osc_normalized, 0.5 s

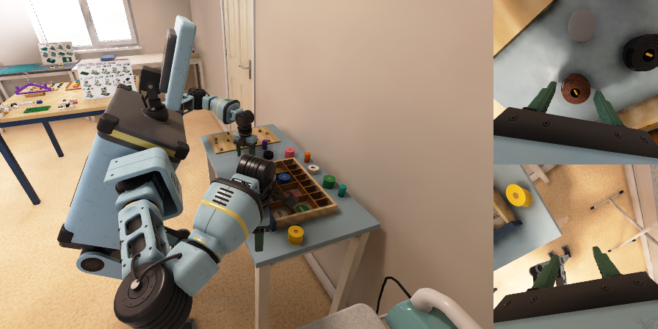R 362 -399 184, 1 -1 -100, -18 -98 0, 63. L 506 271 27, 0 0 -100, 74 -68 0, 71. Base. Camera 222 -852 720, 21 81 -54, 97 -26 -2

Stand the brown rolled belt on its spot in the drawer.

[0.000, 0.000, 0.000, 0.000, 0.000, 0.000, -0.14, 0.003, 0.002, -0.069, 0.000, 0.000, 0.000, -0.30, 0.000, 0.000, 0.000]
